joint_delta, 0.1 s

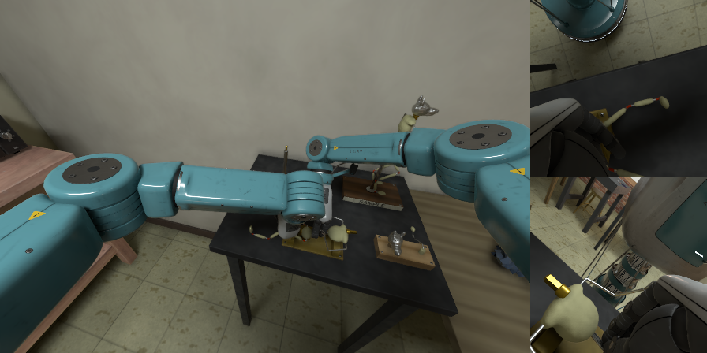R joints 100 23 -120 65 -44 91 51, 458 -190 912, -5 -3 -100, -94 34 3, 0, tips 14 46 124, 21 54 126, 4 53 125. L joints 93 -5 -98 89 58 -83 -73, 496 -79 970, 90 7 -43, 42 15 90, 20, tips 15 -22 124, 15 -71 125, 6 -43 74. Torso joints 313. Base. Head -6 40. Camera 150 -9 1379, 76 -8 -64, -10 -99 0

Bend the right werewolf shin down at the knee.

R493498498494498497496500t502504499i499494498m500498500 L475496514460479505465499t500500500i500500500m500500499 E501500
